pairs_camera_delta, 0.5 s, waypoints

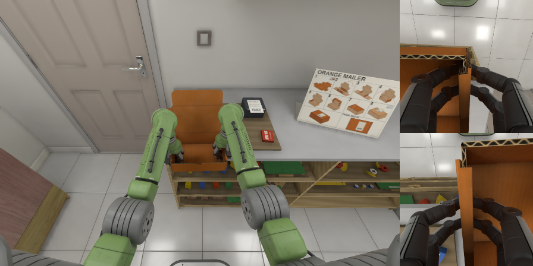R 111 103 792, 0 67 75, -100 0 -1, 3, tips 19 -9 141, 18 10 141, -18 11 141, -18 -8 142. L -122 125 770, 1 67 75, -100 1 -1, 3, tips 19 8 142, 18 -11 142, -18 -11 142, -18 8 142. Base. Head 0 48. Camera 1575, 0 -67 -75

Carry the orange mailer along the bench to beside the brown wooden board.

R: position x=+0 y=+0 z=+0 rotation rx=+0.1 ry=-0.1 rz=+0.0 grip=-3 thumb thumb_x=+0 thumb_y=+19 thumb_z=-12 index index_x=+0 index_y=-25 index_z=-13 middle middle_x=+0 middle_y=-27 middle_z=-16 ring ring_x=+0 ring_y=+32 ring_z=-22 | L: position x=+1 y=+0 z=+0 rotation rx=+0.0 ry=+0.1 rz=+0.2 grip=-3 thumb thumb_x=+0 thumb_y=-20 thumb_z=-12 index index_x=+0 index_y=+31 index_z=-19 middle middle_x=+0 middle_y=+32 middle_z=-20 ring ring_x=+0 ring_y=-36 ring_z=-27 | base forward=+0 left=+10 turn_left=+0.0
